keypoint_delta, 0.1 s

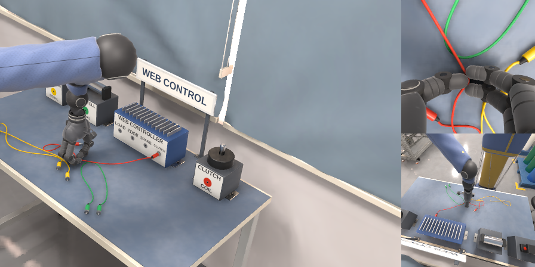R -317 1098 1490, 0 100 -1, -55 -1 -83, 0, tips 0 -11 159, 15 6 160, -15 6 160. Camera 1925, 7 52 85, 99 -13 0

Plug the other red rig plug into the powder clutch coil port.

R500500500501500500501500500t500502498i500500499m500500499
